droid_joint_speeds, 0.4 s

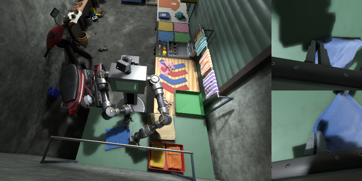R joints 85 -16 -124 108 -79 -48 -22, 446 35 819, 61 11 -78, 73 -46 50, 5. L joints 85 22 -117 86 -29 -8 -13, 616 73 819, 31 -43 -85, 18 -85 50, 8. Torso joints 735. Base. Camera 769 123 2278, -48 -3 -88, -9 100 2

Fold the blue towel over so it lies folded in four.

[0.24, -0.01, 0.02, 0.21, 0.04, 0.16, 0.40, 0.99, 0.13, 0.02, 0.04, 0.13, -0.10, -0.03, 0.09, 0.93, -0.002, 0.000, 0.000, 0.000]
